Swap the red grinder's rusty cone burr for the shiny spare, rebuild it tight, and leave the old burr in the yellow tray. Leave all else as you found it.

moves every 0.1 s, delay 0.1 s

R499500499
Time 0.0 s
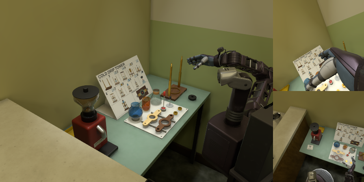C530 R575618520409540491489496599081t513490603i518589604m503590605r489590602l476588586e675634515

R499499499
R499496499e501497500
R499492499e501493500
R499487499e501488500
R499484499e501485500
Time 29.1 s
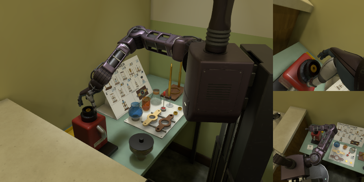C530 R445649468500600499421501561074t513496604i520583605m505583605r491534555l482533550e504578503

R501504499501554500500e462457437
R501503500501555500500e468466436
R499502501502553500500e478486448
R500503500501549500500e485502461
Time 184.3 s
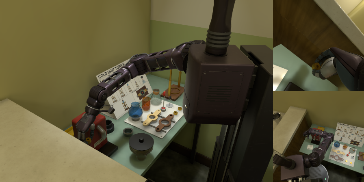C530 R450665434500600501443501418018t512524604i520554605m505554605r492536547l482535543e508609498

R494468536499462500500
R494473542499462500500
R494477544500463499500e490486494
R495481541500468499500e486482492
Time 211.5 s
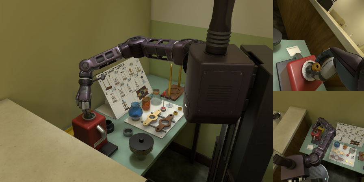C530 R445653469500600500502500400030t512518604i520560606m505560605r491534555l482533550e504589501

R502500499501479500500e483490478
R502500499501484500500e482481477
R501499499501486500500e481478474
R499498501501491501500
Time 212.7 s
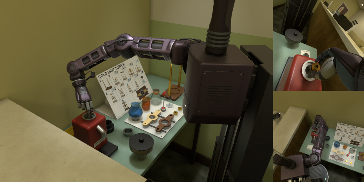C530 R445653468500600500544500410025t512520604i520557606m505558606r491534555l482533550e492582486

Rt500499500i500494500m500494500e503506505
R502500499500502500500i500499500m500494500
R502500499500504500500t501504499i499497499m500498499
R501500500500515500500t501511498i499495498m500497498r500500498l501500499e510500517
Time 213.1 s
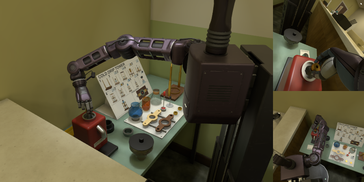C530 R446653468500600500542500409021t512520604i520554606m506553606r491534555l482533550e493583487

R501500500500528500500t502516496i499493498m499495497l501500498e521501531
R502500500501542500500t502512497i499495498m499496498r500500497e532505543
R501499500501551500500t503512497i499494498m500495498l500500498
R501499500500557501500t503513497i499493498m500494497r500500498l500500498
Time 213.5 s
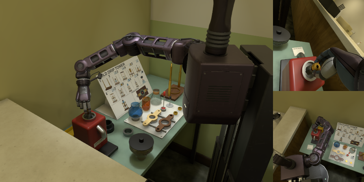C530 R445653468500600501501501400018t511523604i520554605m505554605r492534553l482533548e500583498

R501499499499555501500t503514497i498491498m500492497r500500498
R502499499499542501500r500500498l501501498
R502499498499529500500i498491497r500500498
R501499498500520500500t504513496r500500498l500500498
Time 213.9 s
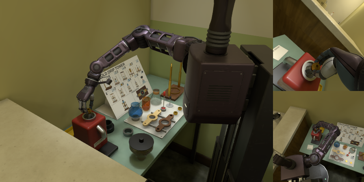C530 R445653469500600500440500420018t511523604i520554606m505554605r492534551l482534545e511578509

R501499498500518500500
R502499498501517500500t504512497i499493498m500494498r500501498l500500498
R502499499501517500500t503510497i499494498m500496498l500501499e492477490
R502499499500516500500t504512497i499493498m500495498e494484492
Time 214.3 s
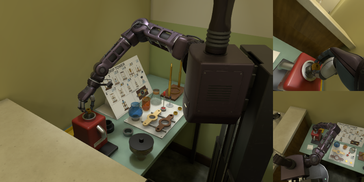C530 R445653469500600500422500437018t511523604i520553605m505553605r492534548l482534543e510570507

R503500498500516499500t504514496i499492498m500494497r500501499e500495499
R503499498500516499500m500493497l500501500
R502499498500516500500r500501499
R502499499500516501500
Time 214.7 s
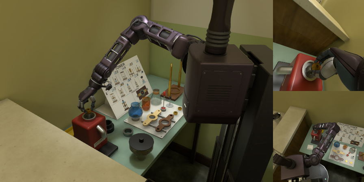C530 R445653469501600500411501455018t511523604i521554606m505554605r492535547l482535543e510567506

R502499498500516500500r500501499
R502499498500517500500
R502499498500518500500e505518505
R502500498500530500500
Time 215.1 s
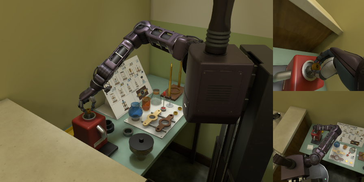C530 R445653469500600500403500476018t511523604i521554606m505554605r492536547l482535543e513573510

R502500498500545499500
R501499498501556500500
R501499498501559500500t505514496i498491497e471508474
R501500497501559500500e464494465
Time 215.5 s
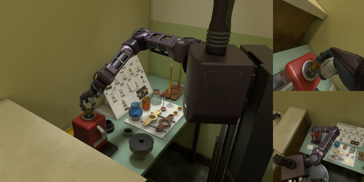C530 R445653469500600500407500535018t511523604i521554606m505554605r492536547l482535543e510581508

R501500497500558499500
R501499498501558499500
R501500498501559499500e463467441
R501499498501559499500e468470439
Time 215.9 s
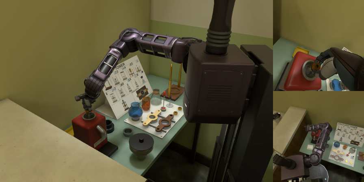C530 R446654469500600499459501591018t512523604i521554606m505553605r492536547l482535543e497577493

R501499498501558500500e477485446
R500499498500551500500e484493455
R500499498500541499500e489497463
R500498498500525499500
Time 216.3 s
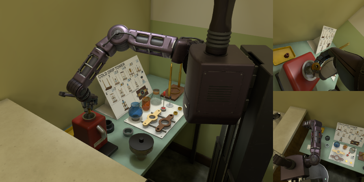C530 R446654469499600500530500595018t512523604i521554606m505553605r492536547l482535543e486569472

hold
hold
hold
R501499499500500500500
hold
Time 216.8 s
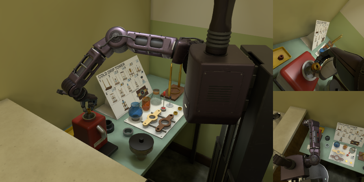C530 R446653469500600501544499590018t512523604i521554606m505553605r492536547l482535543e485569467

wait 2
R500499499t503509498i499494498m500496498
R500499499499499499500t501502500i500499500m500499500
Rt500499500i500502500m500502500
R500499498499497500500t500497500i500504500m500504500
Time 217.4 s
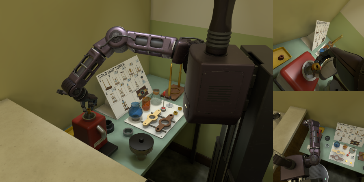C530 R446653469500600500543500590020t512522604i521554606m506554605r492536547l482535543e485569467

R500499498500485500500t501495500i500507500m500506500r500500501l500500501
R501499498500471500500m500506500r500499503l500498502
R502499499500457500500t501499500i499503500m500503500r500497504l501497503
R503499499500448500500r500498505l500499503e511484525
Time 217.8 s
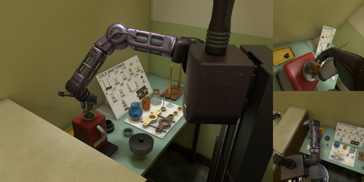C530 R445653469500600500518500598031t512517604i521561606m506561605r492535549l481534544e486566469

R502500499500444499500r500499503l500500503e516493539
R501500498500443499500r500500502l501499502e522508553
R500500499500443500500r500500503l501500503e529519561
R501499499499443501500r500500502l500500501e537526564
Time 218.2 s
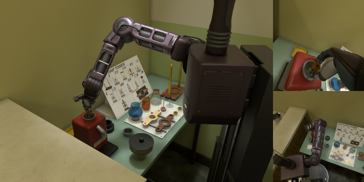C530 R446653468501600500445500583030t513518604i520561606m506561605r492534553l482532548e491563482

R501499499499442501500r500500502l500500501e541529558
R501499500500443501500l500500501e543529550
R500500500500443501500e540524539
R500500501500446501500
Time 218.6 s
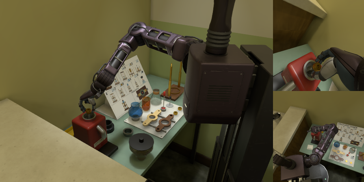C530 R446653468501600500402501519030t513518604i520561606m506561605r492533555l482533550e507574504

R500500501499456501500
R499498500499470501500
R500500499500478500500
R501500499500480499500
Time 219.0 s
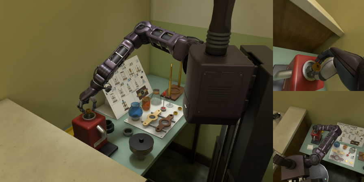C530 R446653468500600500406500465030t513518604i520561606m506561605r492533555l482533550e513574510

R500499500500481500500e492487492
R498499500501480501500
R500500499501476500500
R502500500500471500500
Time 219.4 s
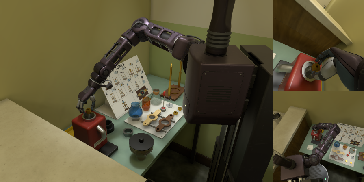C530 R445653468500600501419500441030t513518604i520561606m506561605r492533555l482533550e511570508

R502499500499469500500
R501499499500464500500
R501499498500454500500
R501500498500446500500
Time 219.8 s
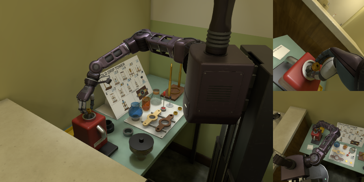C530 R446653469501600500454501411030t513518604i520561606m506561605r492533555l482533550e512582509

R501500498499441501500
R500499498500450501500e466508462
R501499498500466500500
R502499498501479500500e482491478
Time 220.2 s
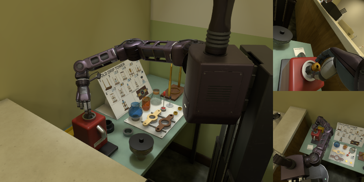C530 R445653468500600499523499403030t513518604i520561606m506561605r492533555l482533550e501590498

R503501498501484499500e483484477
R501499500501486500500e481477474
R499498501501491501500e485483480
hold
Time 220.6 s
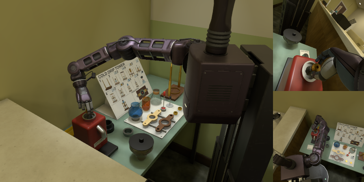C530 R446654468500600499543499410030t513518604i520561606m506561605r492533555l482533550e493584488

hold
hold
hold
Rt500504500i500494500m500495500
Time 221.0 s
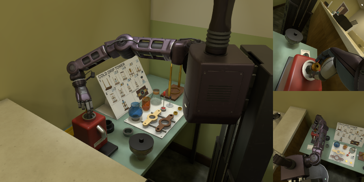C530 R445653469500600500545500410030t513518604i520561606m506561605r492533555l482533550e492582486

R502499498500501500500t500505500
Ri500494500m500495500
R501499499500502500500t500501500i500494500m500495500e502504504
Rt500499500i500494500m500495500e502505503
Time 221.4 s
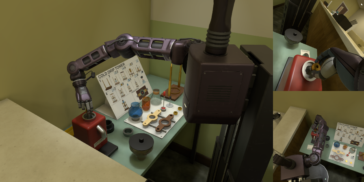C530 R446653469500600500544500410021t513521605i520555606m506556605r492533555l482533550e492582486

R501500499500504500500i500499499m500497500
R501500500501514500500t500507499i499496499m500498499e512502518
R501500500501528500500t501514497i499494498m500496498r500500498l500500498
R502500501500542500500t502515496i499493498m499495497l501500498e532503543
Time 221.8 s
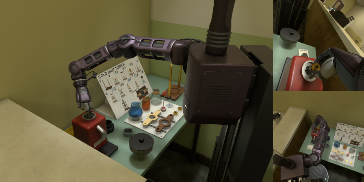C530 R445654468500600500531500405019t512521605i520553606m506554606r492533555l482533550e494583490

R501499500500551500500i499492497m499494497r500500497e538502544
R501499500500557501500t503514496i498491497m499493497l501500498
R501499499500556501500r500500498
R501499498499543501500r500500498l500500498
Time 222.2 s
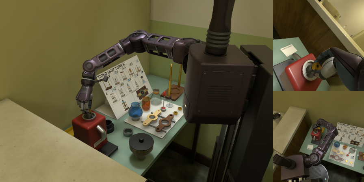C530 R445654469500600501463501407017t512524604i520553606m505554605r492533552l483533547e507583505

R501499499499528500500r500500498l500500498
R501499499500520500500e500479499
R501499499500517500500t504513496r500500498l500500498
R501499499501517500500
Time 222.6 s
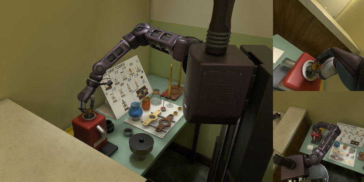C530 R445654469500600500430500428017t512523604i520553606m504554605r492533550l483533545e512575509

R501499500501517500500e492477490
R502499499500516500500r499501499l500501499
R502499498500516500500e500494499
R502499498500515499500
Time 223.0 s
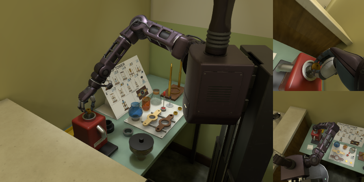C530 R445654469500600500416500446017t513523604i520553606m504553605r492534548l482534544e509566505

R502499499500516500500
R502499499500516500500t502513497r500501499l500501499
R502499499500517501500
R501499499500516500500
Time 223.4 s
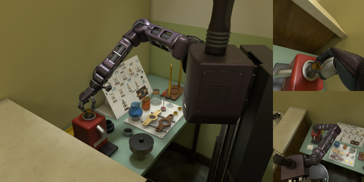C530 R445654468500600500407500464017t512523604i520553606m504554605r491535548l482534543e512570508

R501499499500516500500
R502500499501527499500
R502499499501543500500t504514496r500501500
R501499499500554500500
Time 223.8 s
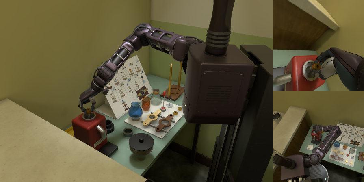C530 R445654468501600500400501494017t511524604i520553606m504554605r492535547l482535543e513576510

R501499499500559501500e473508476
R502499499500559500500e466498467
R502500499501559499500
R502500499501558499500
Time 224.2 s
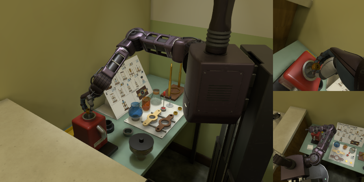C530 R445654469500600499425500566017t512523604i520553606m504554605r492536547l482535542e504579502

R502499499501558499500e463470444
R501498499501559499500e467467439
R501499499501559499500e475480442
R501499499501552500500e483491453
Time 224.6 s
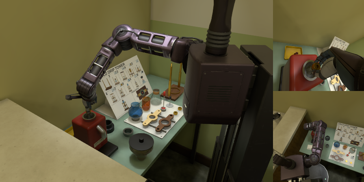C530 R445654469500600500494500600017t513523604i520553606m504553605r492536547l482535542e490571483

R501499499501543500500e488499463
R501499499500528500500e493500476
hold
hold
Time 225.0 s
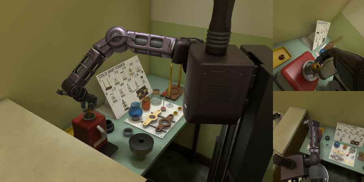C530 R445654469500600500544500590017t512523604i520553606m504553605r492536547l482535542e485569467

R501499498500500500500
hold
Rt501509498i499493498m501496499
R501499498500499500500t500502500i500498500m500499500
Rt500498500i500501500m500501500
R501499499500499500500t500496500i500503500m499503500
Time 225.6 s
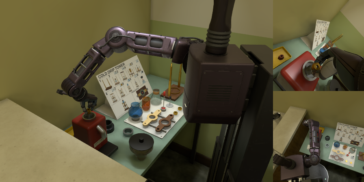C530 R446654469500600500544500590018t512523604i520554606m505554605r492536547l482535542e485569467

R501499499500494500500t500494500i499507500m500506500r500500501l500500501
R501499499500482500500t500496500i499507499m500506500l500499503
R501499499500468500500t500499500i500504499m501504500r500498505l501498503
R502499500500455500500r500499503l501499504e508485519
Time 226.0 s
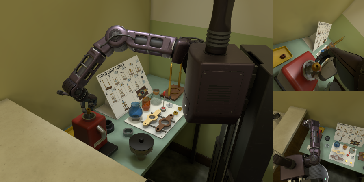C530 R445654468500600500534500594030t512518604i520560606m504559605r492536548l482535544e485567468

R502499499500447500500i500499500e512487529
R502500499500444500500r500500502l500500502e517497542
R501500498500443500500e523510554
R500500498499443500500l500500501e530520561
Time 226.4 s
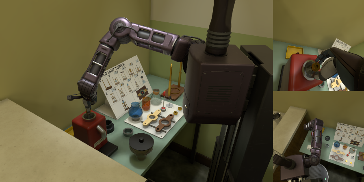C530 R446654469501600500468500595030t512518604i520561605m505561605r492534552l482533547e490562478

R500499499499443501500r500500502l500500501e538526563
R501499500499442501500l500500501e543529558
R501499500500442501500r500500502l500500501e543529548
R501500501500443501500l500500501e538520536
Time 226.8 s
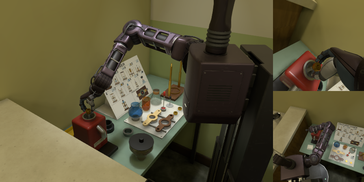C530 R446654468501600500410501544030t512518604i520560605m505561605r492534554l482533549e503571501

R500500501500447501500
R499499500499460501500
R499499499499473501500
R500500499500480500500
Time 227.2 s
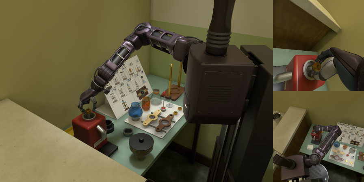C530 R446654468500600500403500475030t512518604i520560605m505561605r492534555l482533550e513574510

R501500500500481499500e490482490
R500499500500481500500
R499499500501481501500
R500500499501477501500
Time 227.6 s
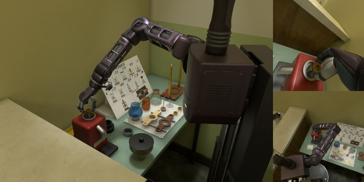C530 R446654468501600500414500450030t512518604i520560605m505561605r492534555l482533550e510568507

R502500499500472500500
R502499500499469500500
R501499499500464500500
R501499498500455500500
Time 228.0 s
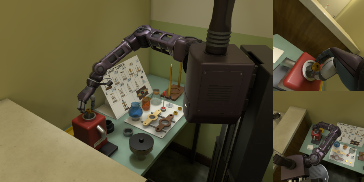C530 R446654469500600500436500423030t512518604i520560605m505561605r492534555l482533550e513580510

R501500498500446500500
R501500498500442500500
R501499498500449500500
R501499498500464500500e475502469
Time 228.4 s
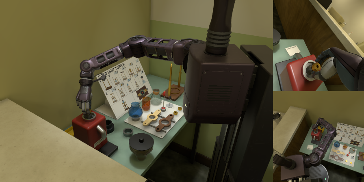C530 R446654469500600500498500400030t512518604i520560605m505561605r492534555l482533550e505589502

R502499499500477500500e481493477
R502500499501483500500e481483477
R501500499501485500500e481478473
R499498500501491501500
